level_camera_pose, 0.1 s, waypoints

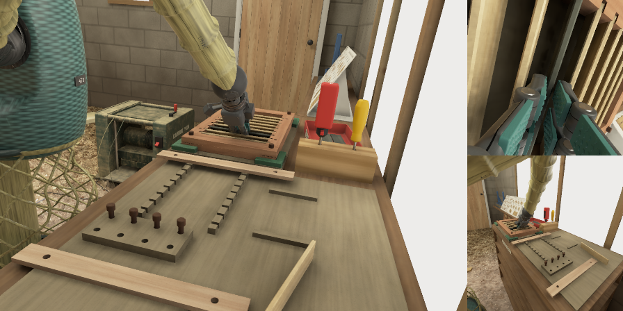R 42 293 962, 19 71 68, 19 -71 68, 11. Base. Camera 344, 3 36 93, 100 -7 0
R511573491519571568519429568011 B500500500

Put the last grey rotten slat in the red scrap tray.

R510573490519571568519429568000 B500500499
